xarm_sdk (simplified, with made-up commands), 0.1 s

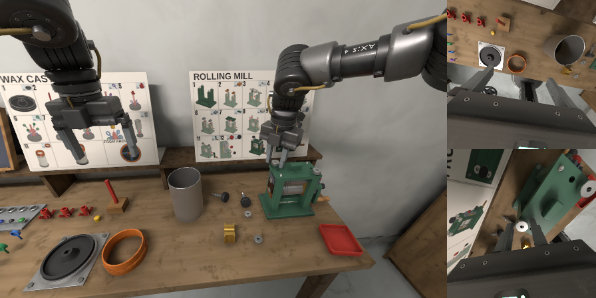R 560 -217 185, 0 0 -100, -71 -71 0, 34. L 486 227 293, 0 0 -100, 0 -100 0, 110. Base. Camera 140 -9 497, 85 -8 -52, -10 -100 0
right.set_servo_cartesian([560.4, -217.1, 185.2, 180.0, -0.3, -45.0])
right.set_gripper_position(266)
left.set_servo_cartesian([486.1, 226.6, 293.1, 180.0, 0.0, 0.0])
left.set_gripper_position(850)
base.move(0.0, 0.0, 0.0)

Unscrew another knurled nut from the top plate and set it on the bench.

right.set_servo_cartesian([560.8, -217.4, 185.2, 179.9, -0.3, -76.3])
left.set_servo_cartesian([486.0, 226.6, 293.1, 180.0, 0.0, 0.0])
